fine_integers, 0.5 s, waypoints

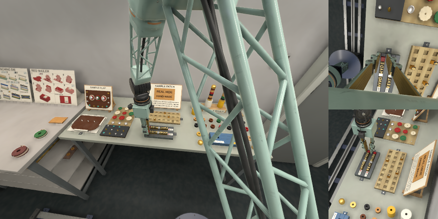R 552 395 51, 0 0 -100, 100 0 0, 26. Camera 64 219 660, 76 8 -65, 11 -99 0
55233,39474,5145,-22151,-22197,6,2623

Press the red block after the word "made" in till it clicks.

55238,39478,7965,-22156,-22203,1,2626
